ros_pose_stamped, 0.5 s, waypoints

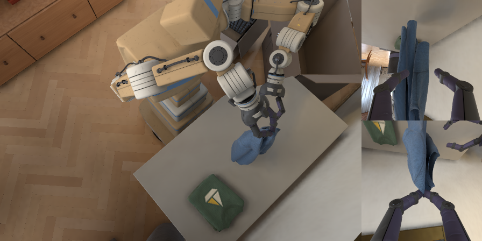R 505 -54 1237, 65 20 -74, -19 98 10, 0, tips 0 -4 146, 0 8 148. L 470 61 1020, 52 -63 -58, 77 64 0, 54, tips 0 35 146, 0 -35 147. Base. Camera 464 -358 1941, -22 17 -96, 65 76 -2
right_pose: {position: {x: 0.5046, y: -0.0542, z: 1.2368}, orientation: {x: -0.071, y: 0.929, z: 0.079, w: 0.353}}
right_gripper: {position: 0.0000}
right_thumb: {thumb_x: 0.0000, thumb_y: -0.0035, thumb_z: 0.1464}
right_index: {index_x: 0.0000, index_y: 0.0079, index_z: 0.1478}
left_pose: {position: {x: 0.4701, y: 0.0614, z: 1.0202}, orientation: {x: 0.375, y: 0.804, z: -0.196, w: 0.417}}
left_gripper: {position: 0.0537}
left_thumb: {thumb_x: 0.0000, thumb_y: 0.0354, thumb_z: 0.1465}
left_index: {index_x: 0.0000, index_y: -0.0349, index_z: 0.1469}
base: {forward: 0.0000, left: 0.0000, turn_left: 0.000}

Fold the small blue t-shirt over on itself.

right_pose: {position: {x: 0.5045, y: -0.0541, z: 1.2370}, orientation: {x: -0.071, y: 0.929, z: 0.079, w: 0.353}}
right_thumb: {thumb_x: 0.0000, thumb_y: 0.0205, thumb_z: 0.1318}
right_index: {index_x: 0.0000, index_y: -0.0282, index_z: 0.1242}
left_pose: {position: {x: 0.4948, y: 0.0283, z: 1.0125}, orientation: {x: 0.377, y: 0.804, z: -0.193, w: 0.417}}
left_gripper: {position: 0.0578}
left_thumb: {thumb_x: 0.0000, thumb_y: 0.0372, thumb_z: 0.1465}
left_index: {index_x: 0.0000, index_y: -0.0375, index_z: 0.1469}
base: {forward: 0.0000, left: 0.0001, turn_left: 0.000}
